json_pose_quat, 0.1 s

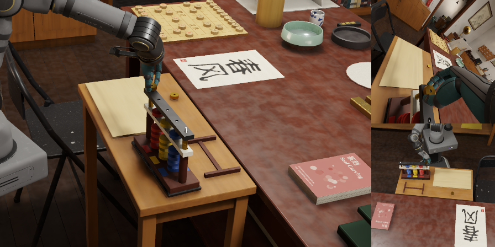R 438 -180 187, 0 0 -100, 85 53 0, 20, tips 13 23 104, 21 55 105, 6 57 105. Base. Camera -472 -1236 944, 60 60 -53, 74 -67 6
{"arm": {"position": [0.438, -0.180, 0.187], "rotation": [0.001, 0.483, 0.876, 0.000], "gripper": 0.020, "thumb": [0.013, 0.023, 0.104], "index": [0.021, 0.055, 0.105], "middle": [0.006, 0.057, 0.105]}, "base": [0.000, 0.000, 0.000]}

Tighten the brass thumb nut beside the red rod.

{"arm": {"position": [0.438, -0.179, 0.189], "rotation": [0.001, 0.654, 0.756, 0.000], "gripper": 0.005, "thumb": [0.015, 0.040, 0.099], "index": [0.019, 0.046, 0.103], "middle": [0.005, 0.047, 0.102]}}
